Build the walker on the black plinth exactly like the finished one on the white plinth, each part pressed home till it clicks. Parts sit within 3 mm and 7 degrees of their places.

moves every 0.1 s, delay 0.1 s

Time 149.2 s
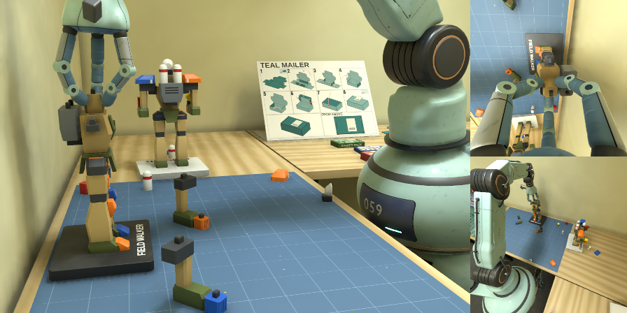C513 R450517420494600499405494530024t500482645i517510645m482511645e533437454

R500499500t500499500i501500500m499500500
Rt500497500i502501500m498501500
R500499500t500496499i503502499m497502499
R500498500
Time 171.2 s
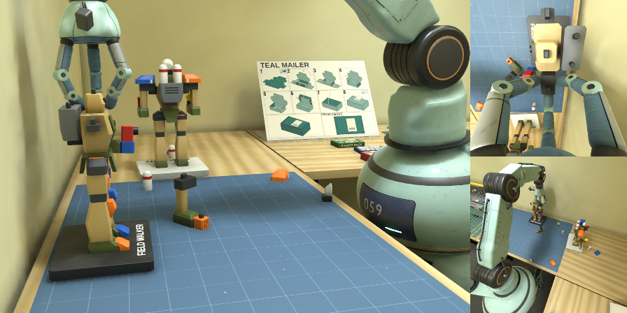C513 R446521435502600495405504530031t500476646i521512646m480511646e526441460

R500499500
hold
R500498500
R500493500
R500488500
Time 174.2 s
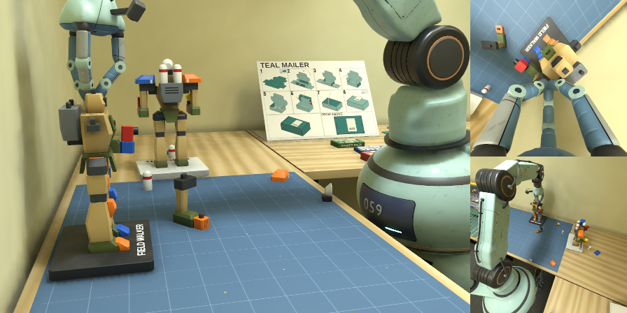C513 R446517430496599487412490454000t500492647i506504648m493504647e530437461

R500507498t500505498
R500508498t500509496i488493493m511494494
R500510498t500518490i477486483m522487484
R500512497t500526483i467481470m532482472
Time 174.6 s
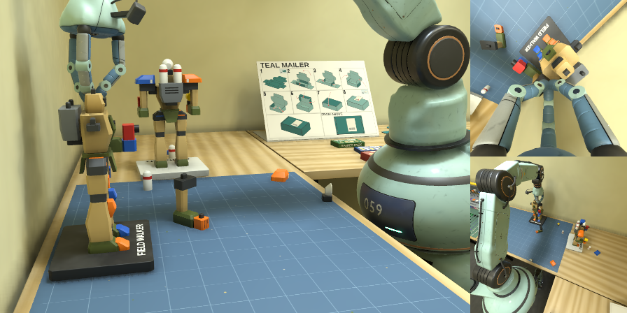C513 R446518430495599487412490454000t500493646i505504647m494504647e530437460

R500512497t500526482i467481469m531481471
R500512496m531482472
R499513496
Rt500524483
R500514496
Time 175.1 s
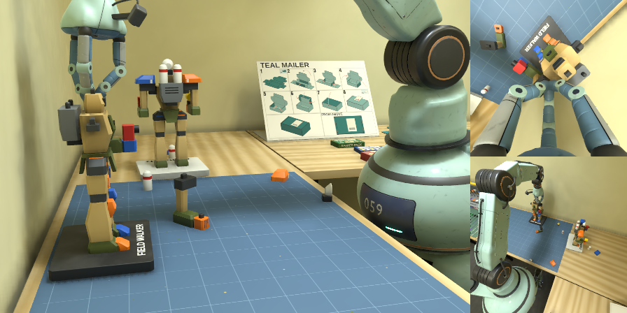C513 R446518430495599487412490454000t500495645i504504647m495504646e530437460

hold
hold
R499499499t500524484i469481471m530482473
R499496499t500518489i476485479m524486481
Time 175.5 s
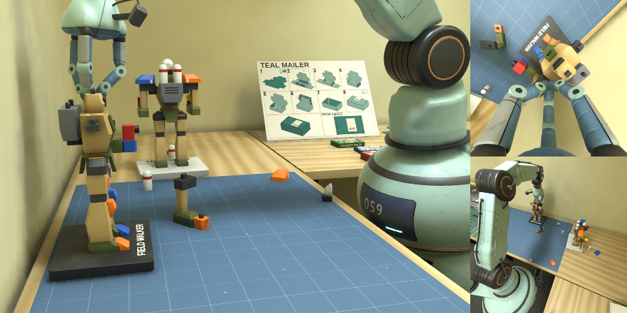C513 R446518430496599487412490454000t500495646i505504647m495504646e531437460

R499491499t500505497i491494493m509494494
R501487502t500496500i503501499m498501500
R499482507500498500500t500495501i504502500m497502501
R496482513501495500500
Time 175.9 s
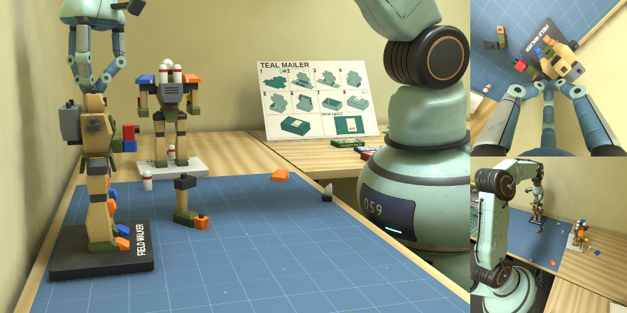C513 R446513431496599487412490453002t500491646i507505647m492504647e531436461

R493492527503491500500i502501500m498501500
R490505540504487500500
R488517548504485500500
R487526550504484500500
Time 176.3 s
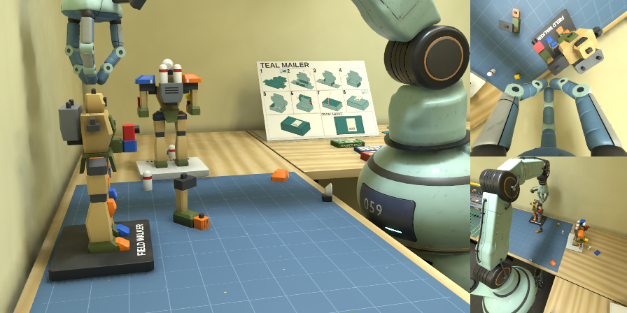C513 R441515450498600492424493435005t500489647i509506647m491505647e528438466

R488533549505484500500
R489538545505485500500
R489542542504486500500
R490545539503487500500
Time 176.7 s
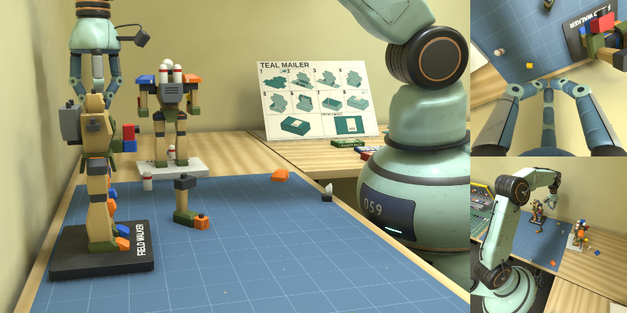C513 R437533470500600497441498420006t500489647i509506647m491505647e521444473

R491549532503489500500
R493552525503491500500
R496550516502495500500
R498544509501498500500
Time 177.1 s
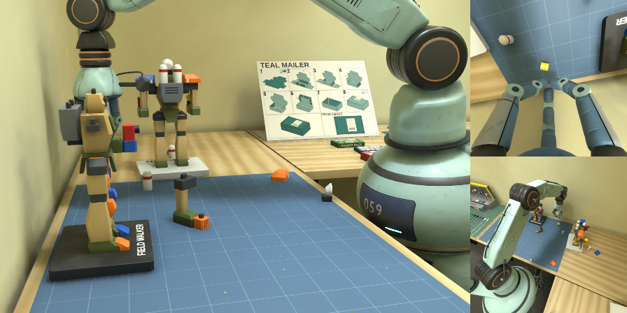C513 R435554480501600500450501413006t500489647i509506647m491505647e514455477

R499531503
R500519500
R500508499
R500502500
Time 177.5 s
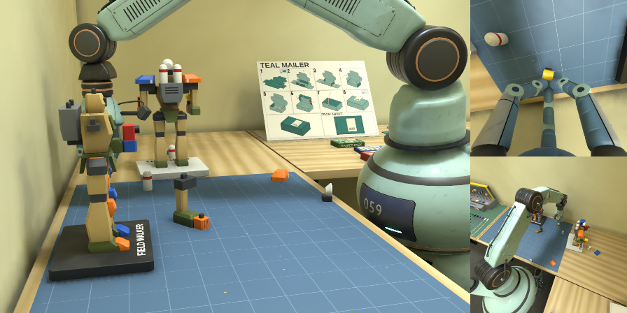C513 R435562480501600500450501413006t500489647i509506647m491505647e511459477

hold
hold
Rt500494500i505503500m495503500
Rt500484500i514508500m486508500
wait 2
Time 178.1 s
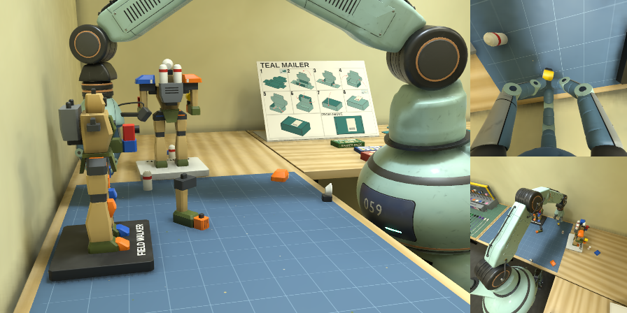C513 R435562480501600501450501413023t500480647i516510647m484509646e511459477

hold
hold
R500501500
R500506500
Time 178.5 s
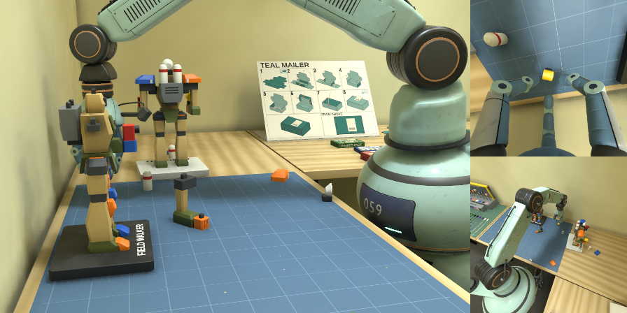C513 R435562480501600501450501413038t500474647i523513647m477513647e511459477

R501511500500500501500
R501516500
R501519500499500501500
R501518500
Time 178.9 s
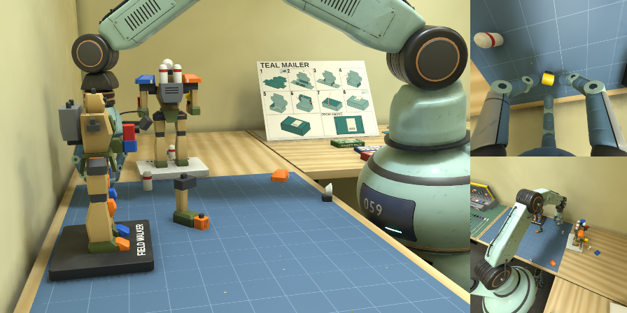C513 R435568480500600500450500413038t500474647i523514647m477513647e510461477

R500513501
R500508500
hold
hold
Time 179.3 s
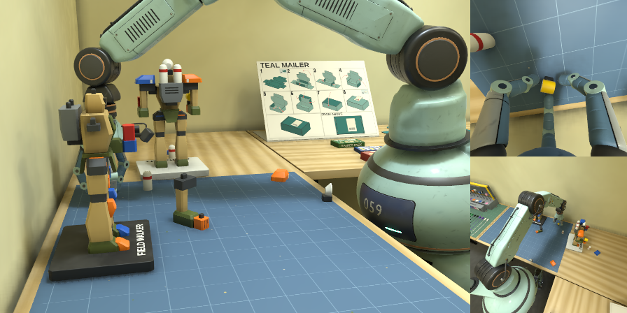C513 R435572480500600500450500413038t500474647i523514647m477513647e509463477

hold
Rt500506500i496497500m504498500
hold
Rt500506500i495497500m504497500
Rt500506500i495497500m504497500
Rt500506500i495498500m504497500
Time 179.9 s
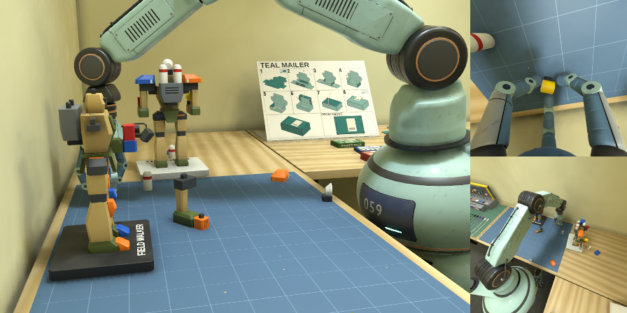C513 R435572480500600500450500413026t500481647i518510647m481511647e509463477

Rt500506500i495497500m505498500
Rt500503498i496498498m504498498
Rt500507496i490494495m510495495
Rt500511494i484491491m516491491
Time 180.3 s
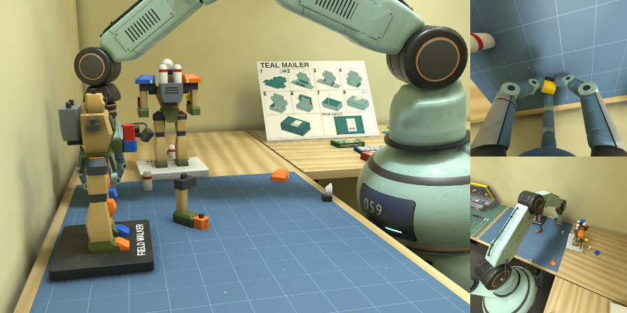C513 R435572480500600500450500413021t500483647i516510647m482510647e509463477

Rt500513494i483490490m517491491
R500496500t500512494
R500490500
R504481501500503500500t500509495i485493492m517492491
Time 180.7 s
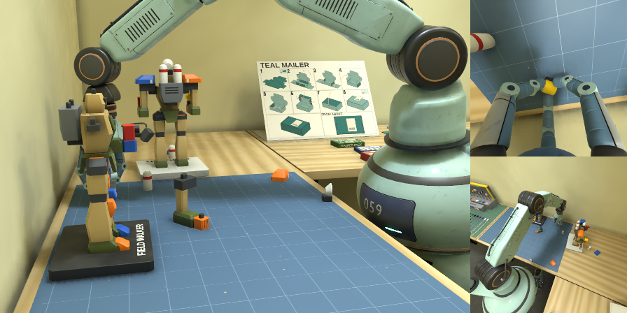C513 R435570480500600500450500413017t500486645i515508646m483509646e509462477

R511470502500508500500
R522461502500516500500
R534458501500526500500
R542461497500534499500
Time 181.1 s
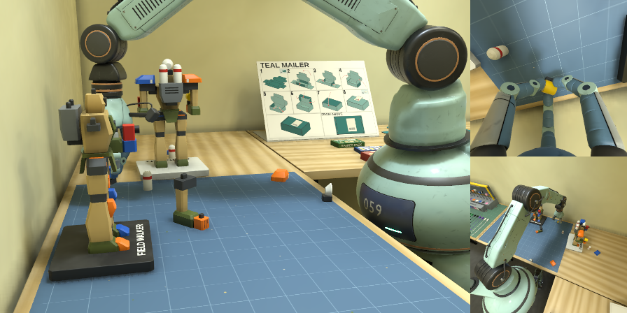C513 R442557481499600500435499424017t500486645i515508646m483509646e519446477

R546468493500540499500
R546475488500543499500t500509496i484494492m518492491
R544481482500544499500
R541488477500544498500
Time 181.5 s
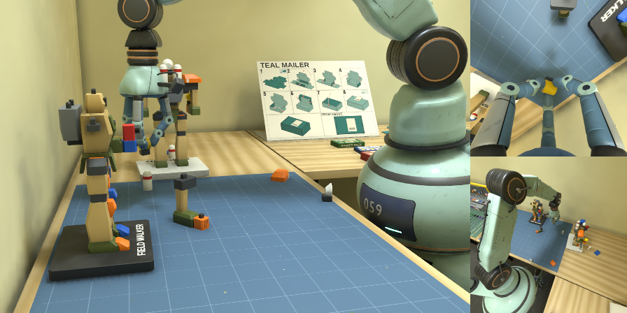C513 R462544477499600500403499475017t500486645i515508646m483509646e536430473

R538493472500543498500
R534499467500543499500
R531506463499543500500
R527515460499542499500
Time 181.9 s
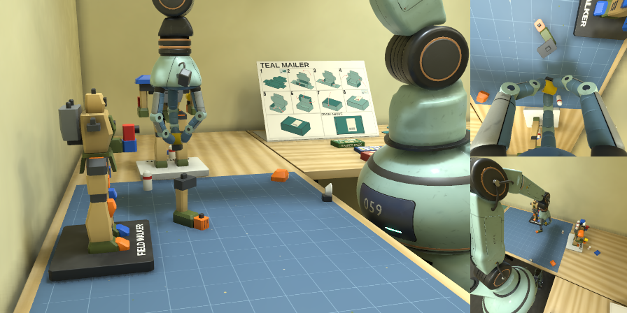C513 R478542464500600501408500539017t500486645i515508646m483509646e546424469

R521526459499538499500i484495492m518493491
R513534466500529500500
R507539479500517500500
R502534491499507500500
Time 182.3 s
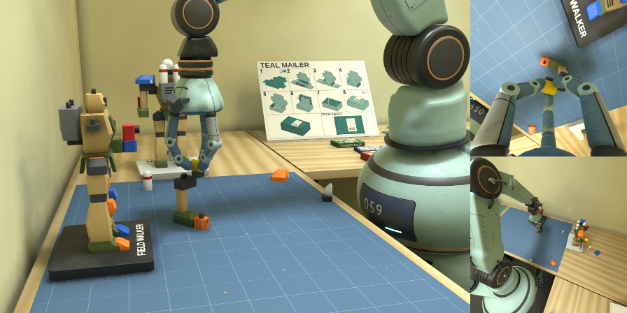C513 R486554448500600501438499578017t500486645i515508646m483509646e541428462

R500524497499503500500
R500513500
R500505500
Rt500508496i483496492m519493490
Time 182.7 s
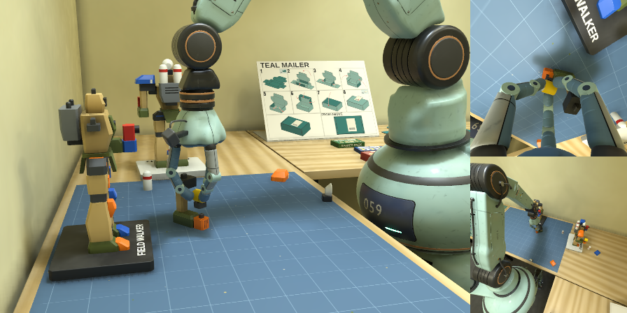C513 R486563446500600500441500581017t500486645i515508646m483509646e537432460

hold
hold
R502501500500495502500
R503502499500490504500
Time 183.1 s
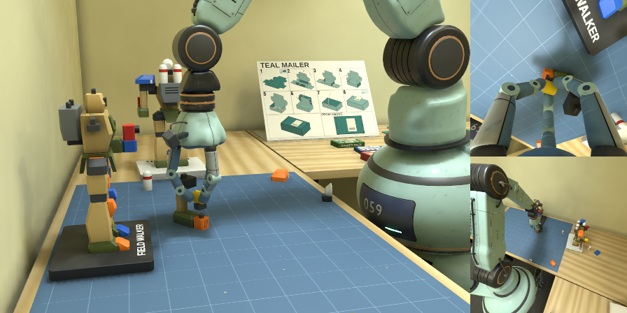C513 R486563446499600500439499579017t500486645i515508646m483509646e537431460

R503501499500488505500
R503502499500489505500
R501504499500494503500
R500505500
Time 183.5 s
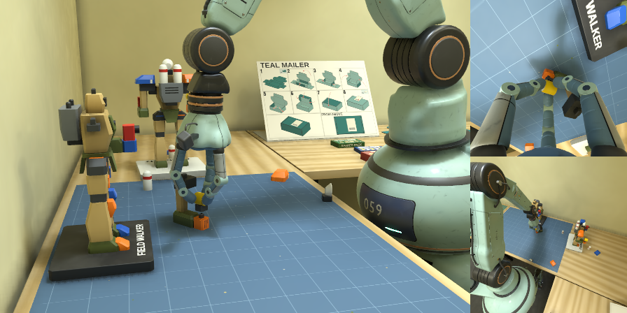C513 R487564446493600500429495570017t500486645i515508646m483509646e539430460

R500506500t500507496m519494490
R500506500
hold
hold
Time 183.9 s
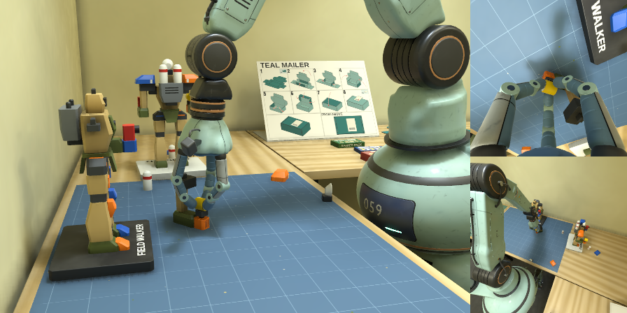C513 R487566446493600500428495570017t500487645i515508646m483509646e537431460

Rt499506497i483496491
hold
Rt500505498i487496494m515495493
Rt500502499i495499498m505498498
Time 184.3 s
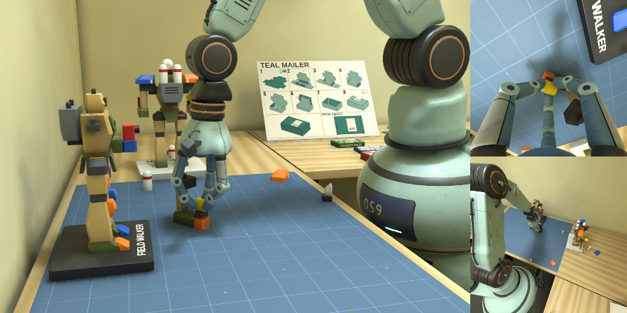C513 R487566446493600500428495570018t500486645i515508646m483509646e537431460

Rt500499500i501501500m499501500
R500499500t500497500i503502500m497502500
Rt500496500i503502500m497502500
R500499500
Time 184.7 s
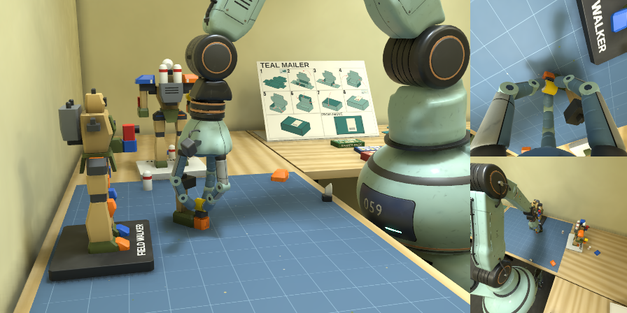C513 R487566446493600500428495570025t500483645i518510646m480511646e537431460

R500498500t500496500m499501500
R500494500t500496501i501501500m501500500
R500491500t500496501i501501500m501500500
R500489500t500497501
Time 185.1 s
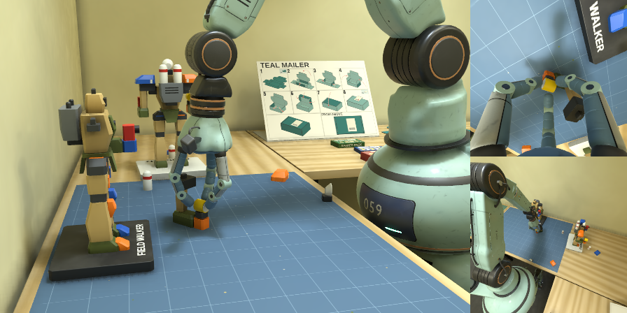C513 R487563446493600500428495570029t500478646i519511646m480512646e539430460

R500490500
R500494500i501500500
hold
hold
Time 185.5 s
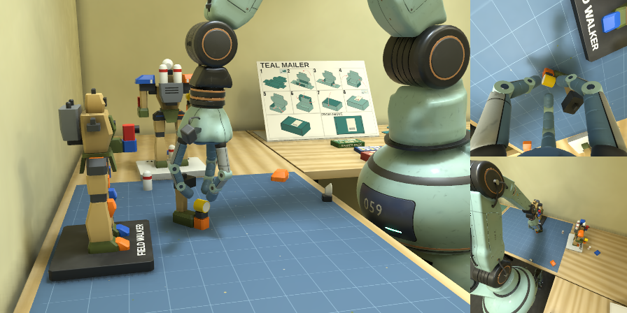C513 R487561446493600500428495570030t500477646i520511646m480512646e541428461

Rt500499500
Rt500504500i497498500m504498500
R500499501500502500500
R500499501500504500500t500504500i497498500m504498500
R500499502500507499500t500504500i496498500m504498500
R500499502500509499500t500504500m504498500
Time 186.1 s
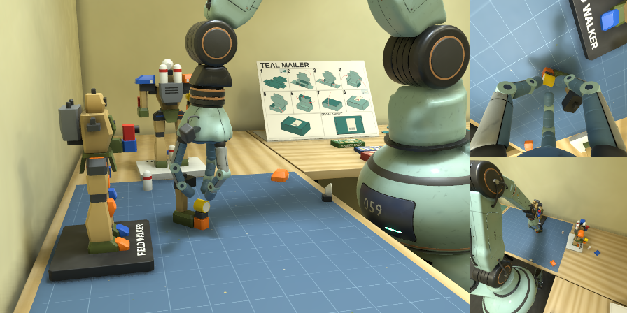C513 R487561446493600500431495573022t500481646i517510646m484510646e541428461

R499500502499510499500t500504500i496498500m504497500
R499500502499510499500t500504500i496498500m504497500
R500501502500509500500t500504500i496498500m504497500
R500502501500508500500t500504500i496498500m504498500
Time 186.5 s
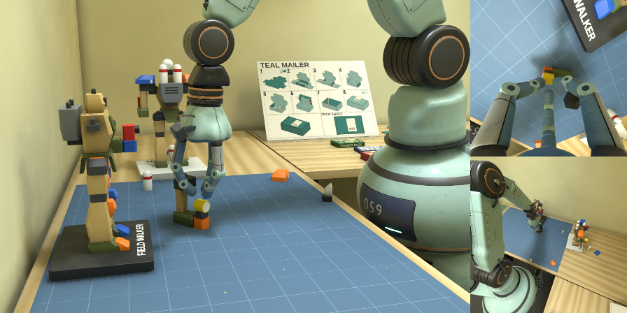C513 R487561447494600500444497583011t500487646i512507646m489506647e540429461

R500502501t500504500i496498500m504498500
R500501501500502500500t500504500i496498500m504498500
Rt500504500i496498500m504497500
Rt500504500i496498500m505497500
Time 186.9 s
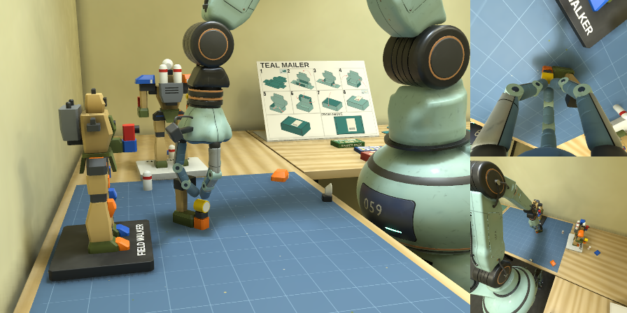C513 R487561448495600500448497586003t500491646i509505647m492504647e540429461

Rt500504500i496497500
Rt500502499i498499499m503498498
R500501500t500505498i494496497m507496496
R500503500
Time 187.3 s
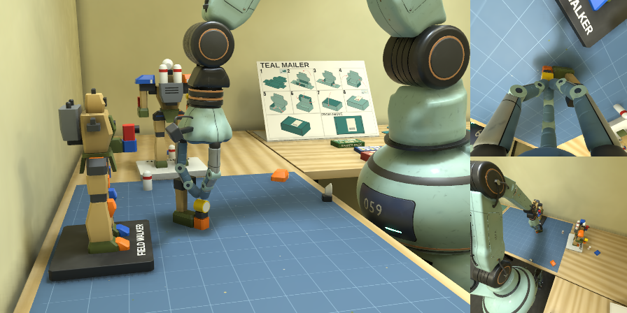C513 R487561448495600500448497586000t500492647i507504647m494504648e540429461

R500505500
R500506500t500505498
R500507500t500509496i489494494m512493493
R499509500t500518489i478487483m523486482
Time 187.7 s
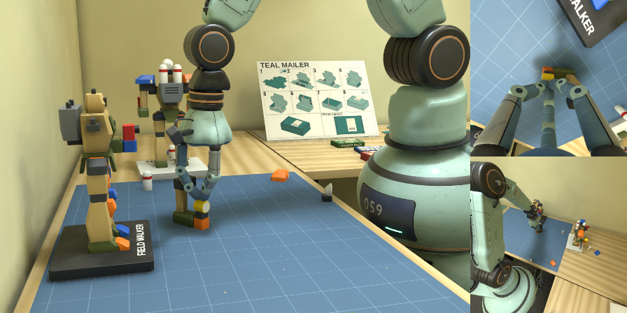C513 R487563447494600500448497586000t500494647i506504647m494504647e539430461

R500510500t500526482i468481471m533480470
R499512501m533480469
R499501500m532480470
R499500501
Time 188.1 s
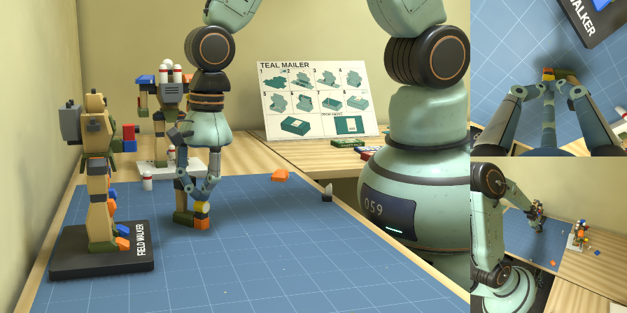C513 R487563447495600500448497586000t500495646i505504646m495504647e539430461

R499501501500500500500
hold
hold
hold
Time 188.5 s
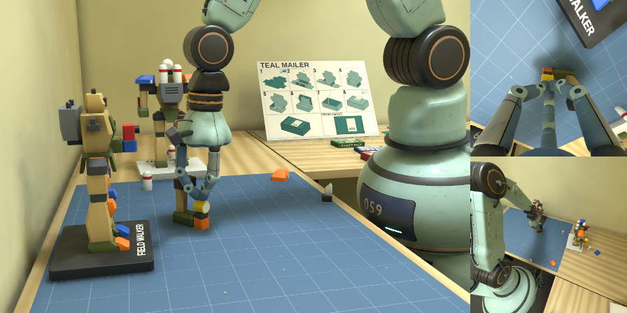C513 R487563447494600500448497586000t500495646i505504646m495504647e539430461

R500500501
R500498501t500516489i477486481m524485479
R500492500t500495497i499499494m502498493
R499485501500497499500t500476501i519510500m481510499
R496478504501487499500t500474501i522513501m477513500
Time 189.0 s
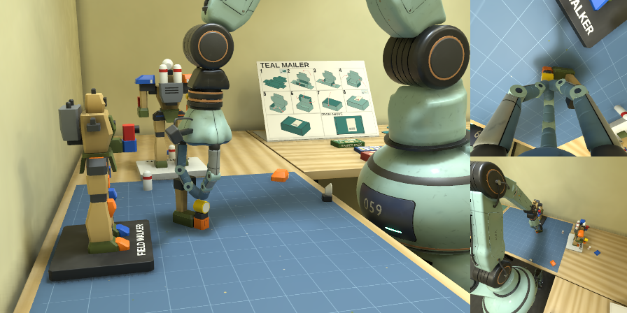C513 R487559448495600500447497585003t500489644i508504643m493504644e541428462

R492474507502476498500i520512503
R488475510503466497500
R485480512503460496500
R486488512502462496500
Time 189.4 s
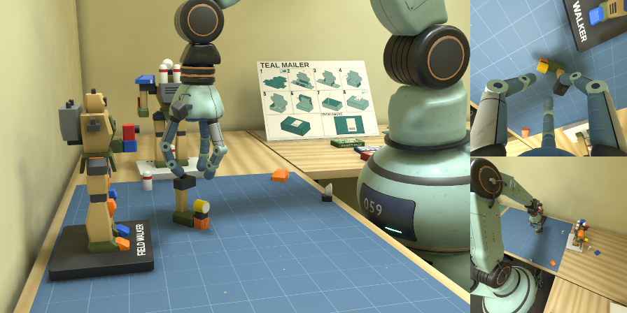C513 R482549452499600502414498550048t500468646i527516646m472516646e544426464

R488494510501468496500
R492500507501478497500
R495504504501487499500
R498504501500494500500
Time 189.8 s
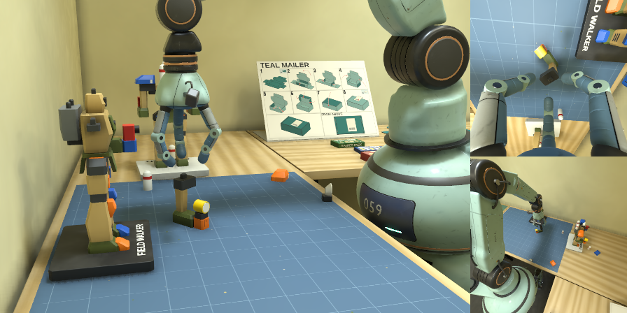C513 R478548455502600503402502519049t500468646i528516647m472516646e540428465

hold
R500500500500500500500
hold
R500501500
R500505500500499500500
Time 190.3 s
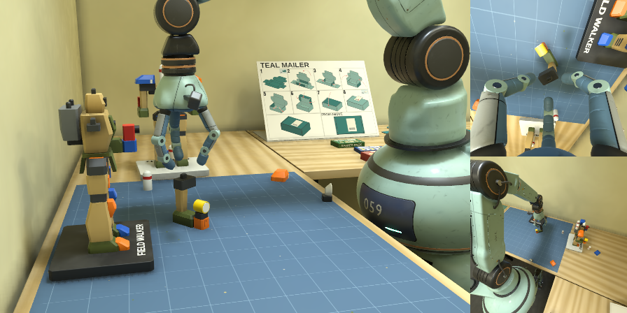C513 R478549455502600503401502515049t500468646i528516647m472516646e540428465

R500511500
R499516500500499500500
R499518500500499500500
R500517500500499500500
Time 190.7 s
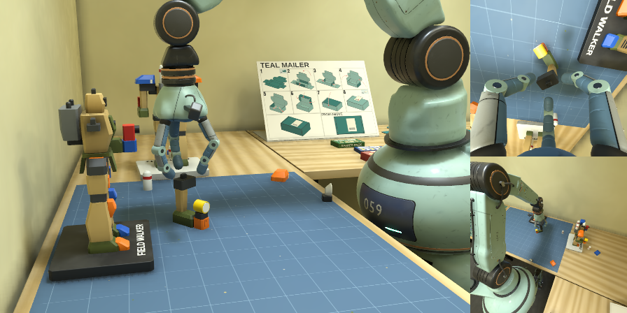C513 R478556455502600503401502513049t500468646i528516647m472516646e537431464

R500513500
R500507500
R500502500
hold
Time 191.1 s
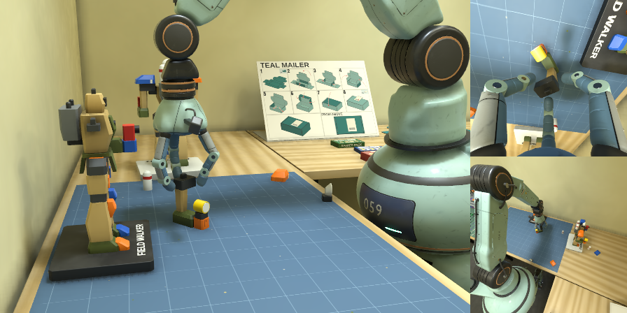C513 R478559455502600503401502513049t500468646i528516647m472516646e535432464

hold
Rt500505500i496498500m504498500
hold
Ri496498500
Rt500505500i496497500m504498500
Ri496497500
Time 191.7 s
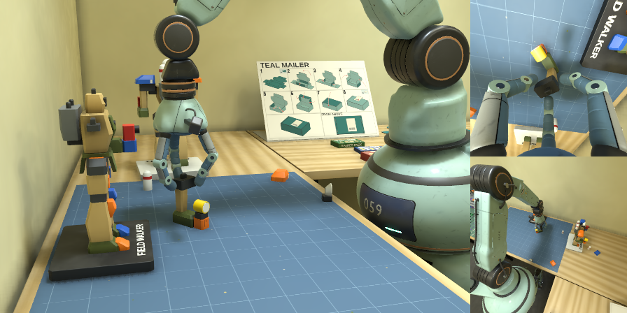C513 R478559455502600503401502513040t500472646i524514646m475514646e535432464

Rt500505500i496497500m504498500
Rt500505500i496498500m504498500
Rt500505500i496498500
Rt500505500i496498500m503498500
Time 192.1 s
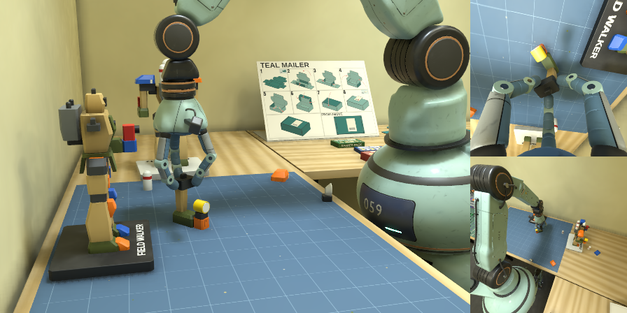C513 R478559455502600503401502513029t500479647i519511647m480512646e535432464

Rt500500501i499500500m504498500
Rt500503499i496498498m504498499
Rt500506497i492495496m508495496
Rt500508496i490494495m509494495
hold
